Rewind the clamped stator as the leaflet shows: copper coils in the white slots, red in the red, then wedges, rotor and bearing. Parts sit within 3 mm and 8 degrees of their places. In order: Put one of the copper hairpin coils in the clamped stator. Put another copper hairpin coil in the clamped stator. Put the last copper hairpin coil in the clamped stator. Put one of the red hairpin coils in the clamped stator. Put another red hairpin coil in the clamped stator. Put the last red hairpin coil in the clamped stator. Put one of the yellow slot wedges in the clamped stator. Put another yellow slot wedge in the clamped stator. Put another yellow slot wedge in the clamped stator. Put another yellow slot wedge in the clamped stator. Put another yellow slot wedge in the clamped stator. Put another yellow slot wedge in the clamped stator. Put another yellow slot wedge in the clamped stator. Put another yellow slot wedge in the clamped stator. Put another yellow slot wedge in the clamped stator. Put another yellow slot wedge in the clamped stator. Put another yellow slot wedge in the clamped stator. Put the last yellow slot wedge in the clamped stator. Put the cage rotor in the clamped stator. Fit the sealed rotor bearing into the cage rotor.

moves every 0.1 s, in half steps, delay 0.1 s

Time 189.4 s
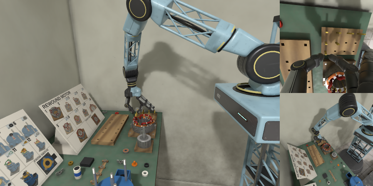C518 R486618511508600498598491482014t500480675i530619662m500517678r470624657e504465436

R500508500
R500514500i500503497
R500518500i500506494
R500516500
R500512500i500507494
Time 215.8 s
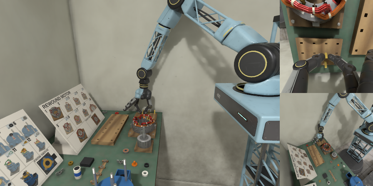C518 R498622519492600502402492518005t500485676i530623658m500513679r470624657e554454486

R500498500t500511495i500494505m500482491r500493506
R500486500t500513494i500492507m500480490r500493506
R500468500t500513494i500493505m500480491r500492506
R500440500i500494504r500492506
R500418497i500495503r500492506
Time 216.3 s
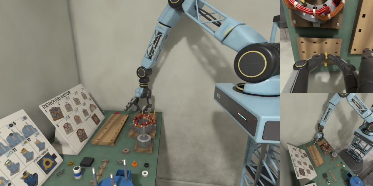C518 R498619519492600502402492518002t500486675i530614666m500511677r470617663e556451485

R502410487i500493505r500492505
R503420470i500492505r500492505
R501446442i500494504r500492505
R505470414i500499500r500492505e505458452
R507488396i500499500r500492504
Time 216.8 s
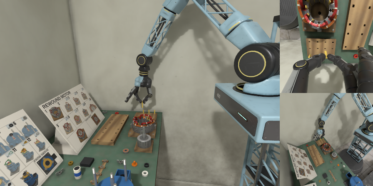C518 R499599510492600502402492518002t500486675i530603673m500511677r470604672e563435472

R508498393500498500500
R505506408i500496502
R506516432i500496502r500497501
R503526462
R502534485i500497501r500498501
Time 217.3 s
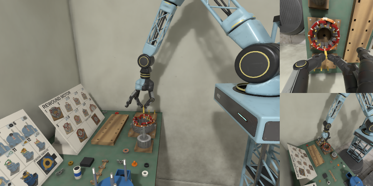C518 R501599488492600503402491517002t500486675i530601674m500511677r470597675e558430462

R500530497i500497501
R500520500
R500510500i500497501
hold
hold
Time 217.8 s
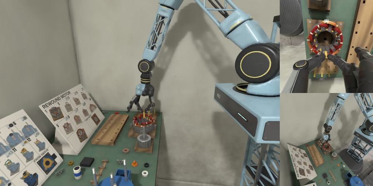C518 R501606486492600502402492517002t500486675i530596676m500511677r470595676e554433464

hold
hold
R500502500499500501500
R500506500
R501510501
R501510499
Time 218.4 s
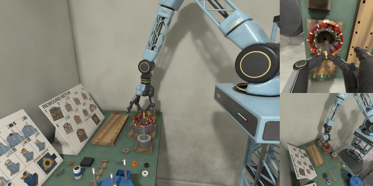C518 R501607486491600501402491517002t500486675i530595676m500511677r470595676e554434465

R501512499
R501512499
R500512500
R500508500
hold
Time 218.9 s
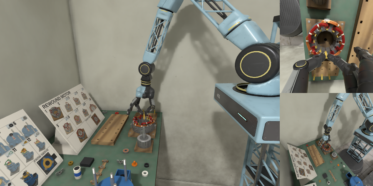C518 R501610486491600501402491517002t500486675i530595676m500511677r470595676e552436466

hold
Rt500511495m500482492
Rt500505498m500492497
Rt500499500m500500501
Rm500501500
Rt500499500
Rt500499500m500500499
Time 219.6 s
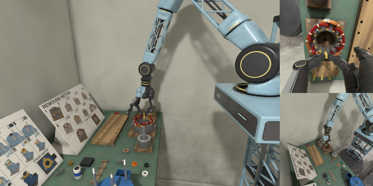C518 R501610486491600501402491517005t500485676i530595676m500513679r470595676e552436466

Rt500498500m500501499
Rt500496500m500503500
Rm500503500
Rt500496500m500502500
Rt500496500
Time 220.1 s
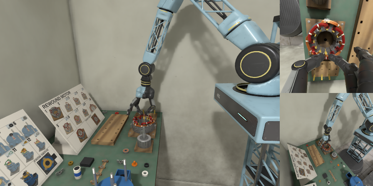C518 R501610486491600501402491517011t500482675i530595676m500516678r470595676e552436466

hold
Rm500499500
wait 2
R500488506t500498501
R501478516
R501478545t500500501i500507497m500501500r500507497
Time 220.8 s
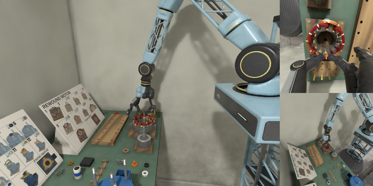C518 R501609486491600501402491517012t500480675i530595676m500516678r470595676e553435466

R499488576i500518490r500517491
R497502606i500520489r500520488
R497512622i500518488m500501500r500520486
R497520624i500514490
R498524616i500509492r500510492
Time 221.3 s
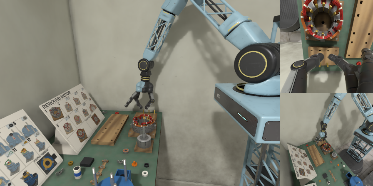C518 R500607511492600501402491517013t500480676i530616664m500517678r470617663e561443481

R499534588i500506495
R499540555i500503497e501544540
R499538525e493532525
R498528507r500501499e491518511
R499514499
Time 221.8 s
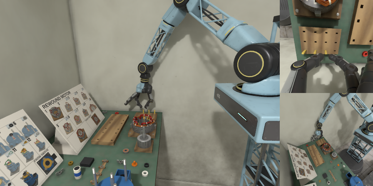C518 R500616528492600501402492517014t500480676i530624657m500517678r470624658e562454491

hold
hold
R500502500
R500508500
R500514500
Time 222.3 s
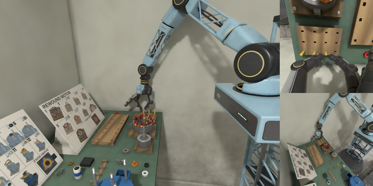C518 R500618528491600501402491517014t500480676i530624657m500517678r470625657e562454491

R500516500500502500500
R500516500
R501512499t500501500m500499500
R501506499t500505500m500496500
R500502500
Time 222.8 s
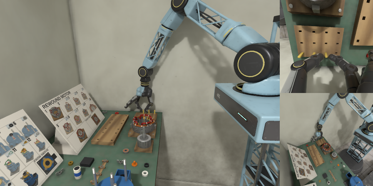C518 R500621528491600501402491518013t500480676i530624657m500517678r470625657e560457492

Rt500505500m500496500
Rt500505500m500496500
Rt500501500m500499500
Rt500504498i500497502m500492497r500497503
R500498500t500509496i500494505m500484493r500493506
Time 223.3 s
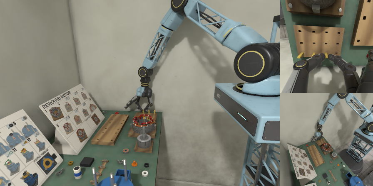C518 R500622528491600501402491518005t500485676i530624657m500514678r470625657e560457492

R500484500t500512494i500492506m500480490
R500462500i500492506r500492506
R501430499t500513494i500492506m500481491r500492506
R500406494500498500500i500492505r500492506
R497406479500492500500t500512495i500492505r500492505
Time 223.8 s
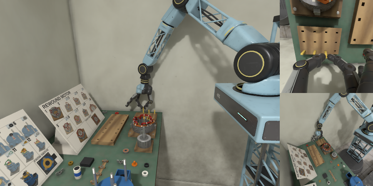C518 R500611528491600502402491518002t500486675i530613665m500512677r470614666e565448487

R494424454500484500500i500492505r500492505
R491456422500472500500i500494504r500492505
R488480392500462500500i500494504r500492505
R487496376499456499500i500493504r500492504e496474469
R484500376499456499500i500493504r500495502e491480473
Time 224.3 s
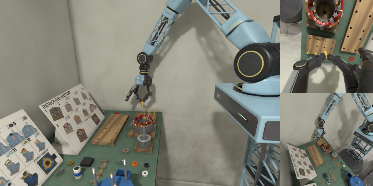C518 R498597509490600501401490494002t500486675i530603672m500512677r470602673e567436476

R488504389499460499500i500493504r500497501
R490510409500468500500i500495503r500496501
R494524443499480501500
R498536474497490500500
R499534496
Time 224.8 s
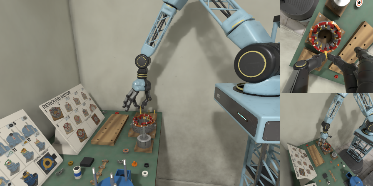C518 R495601486491600498406491466002t500486675i530595676m500512677r470595676e562435473

R499522499
R500510500
hold
hold
hold
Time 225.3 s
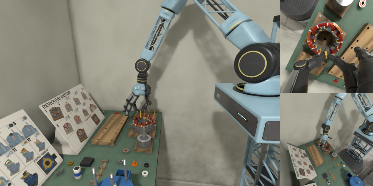C518 R495605486491600497407491466002t500486675i530595676m500512677r470594676e560438474

hold
R500502500
R500504500499500499500
R500508500
R500510500
R500512500
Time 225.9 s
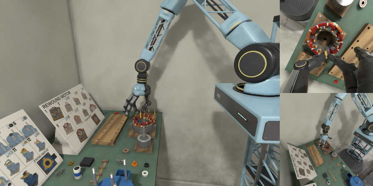C518 R495606486492600496406491466002t500486675i530595676m500512677r470594676e559439475

R500512500
R500512500
R500510497
hold
R500500500
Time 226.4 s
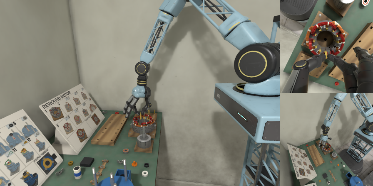C518 R495609486492600496406491466002t500486675i530595676m500512677r470594676e558440476

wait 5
Rt500511495m500483492
Rt500505498m500492497
Rt500499500m500500501
Rm500501500
Rt500499500
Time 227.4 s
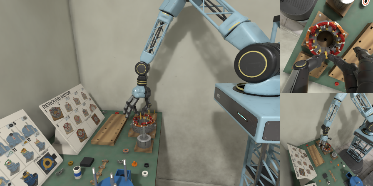C518 R495609486492600496406491466005t500486675i530595676m500513678r470594676e558440476

Rt500499500m500500499
Rt500497500i500502499m500501499r500502499
Rt500496500m500502499
Rt500496500
Rt500496500
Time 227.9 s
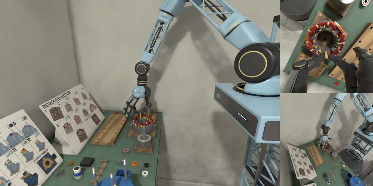C518 R495609486492600496406491466009t500483675i530596676m500515677r470596675e558440476

hold
hold
hold
Rt500499501
R501494501500502500500
R504484507500504500500
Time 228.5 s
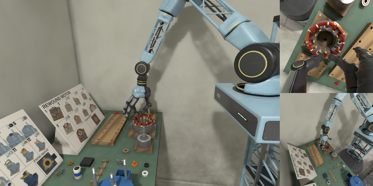C518 R495609486492600496406491466012t500481675i530597676m500516677r470596675e558440476

R513480529500510500500i500505497m500500501r500506498
R523484560500522500500i500516491m500501501r500517491
R534496591500534500500i500517490r500520488
R540508609500540500500i500516490r500518488
R544516617501544499500i500514490r500513490
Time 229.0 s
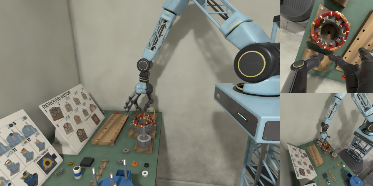C518 R501606500491600498402491484013t500480676i530611667m500517678r470613666e565440480

R544520617501544499500i500511491r500509493
R537526599503536500500
R527538571501526501500
R514540539503514500500r500501499
R505534514i500501499
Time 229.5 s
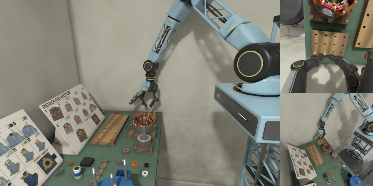C518 R510612524491600501402491515013t500480676i530624658m500517678r470624657e568447488

R500520503
R500510497500500500500
hold
hold
hold
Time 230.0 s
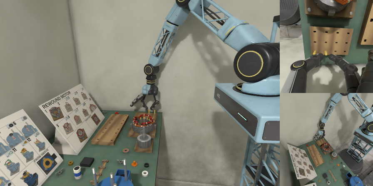C518 R511618526492600501402492517013t500480676i530624657m500517678r470624657e566450490

hold
R500502500
R500508500
R500514500
R500518500
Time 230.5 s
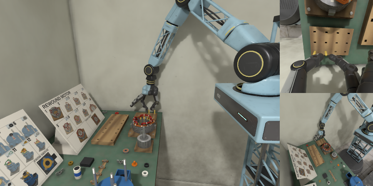C518 R511619526492600502402492517013t500480676i530624657m500517678r470624657e565451490

R500514500
R500510500t500501500m500499500
R500506500t500504500m500496500
R500504500
Rt500504500m500495500
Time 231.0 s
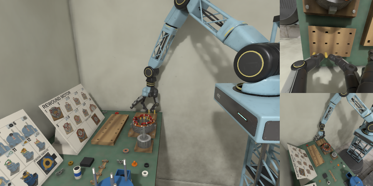C518 R510622526492600502402492517008t500483676i530624657m500514678r470624657e564453491

Rt500504500m500495500
Rt500501500m500499500
Rt500504498i500498502m500493497r500498502
R501498499t500509496i500494505m500486493r500493506
R501486499t500512494i500493506m500480490
R499468499i500492506r500492506
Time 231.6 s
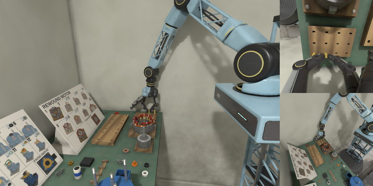C518 R511621526492600502402492517003t500485675i530621660m500511677r470621660e564452491

R499438499t500512495i500492506r500492506
R500414497i500492506r500492506e542446472
R495408488500492500500i500492505r500492505e544444468
R488420473500480500500i500492505r500492505
R471448442499460501500i500492505r500492505
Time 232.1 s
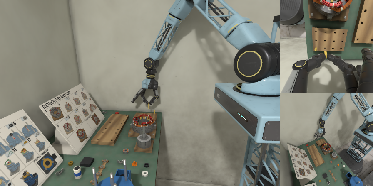C518 R510605525491600502402491515002t500486675i530611668m500511677r470611668e571442485

R461474416499442501500i500492505r500492505
R453490402500430500500i500492505r500492505
R448498393500426500500i500492504r500494503
R448500390499426499500
R454502396499428499500
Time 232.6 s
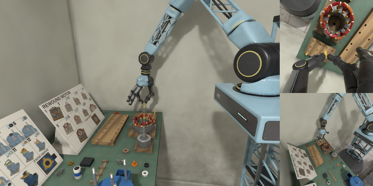C518 R500597503491600498407491463002t500486675i530599675m500511677r470599675e572437480

R460508412499438501500i500498501r500498501
R469514434499454501500
R482524462499474501500
R492534483
R499532496500498500500
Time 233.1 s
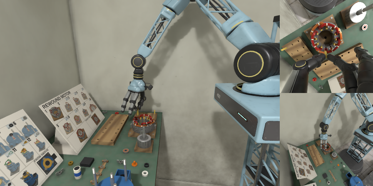C518 R490601483493600493436491424002t500486675i530595676m500511677r470596676e564441480

R500520500
R500510500
hold
hold
hold
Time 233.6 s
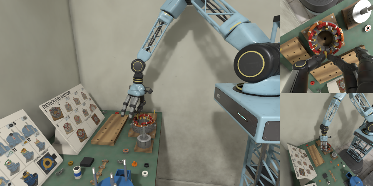C518 R490605483494600494436491423002t500486675i530595676m500511677r470596676e562443481

hold
R501500499499500499500
R500504497497500497500
R499508499
R499510501
R500510500e500510511
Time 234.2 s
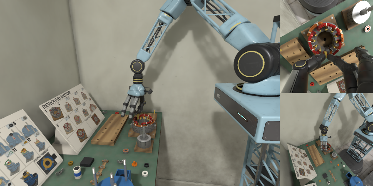C518 R490607482495600492436491424002t500486675i530595676m500511677r470596676e562444482

R500510500e498510510
R500512500
R499510499
R500506500
hold
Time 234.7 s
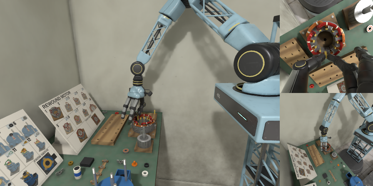C518 R490609482495600492436491424002t500486675i530595676m500511677r470596676e561446484

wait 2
Rt500507497m500488495
Rt500502499m500497499
Rt500499500m500501500
hold
Rt500499500
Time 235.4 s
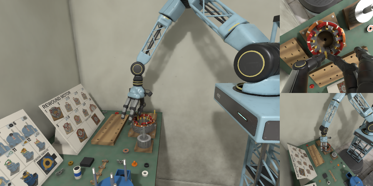C518 R490609483495600492436491424005t500484675i530595676m500513678r470596676e561446484

Rt500499500m500500499
Rt500498500m500501500
Rt500498500m500502500
hold
Ri500508496m500502500r500508496
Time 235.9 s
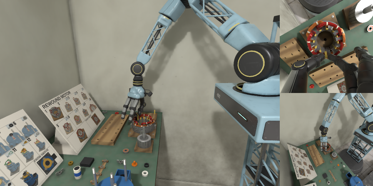C518 R490609483495600492436491424008t500483675i530595676m500514677r470596676e561446484

Ri500517491m500502500r500517490
Rt500499500i500523486r500521487
Rt500499501i500519487r500519487
Rm500501501r500513490
R501494501i500508493r500508493
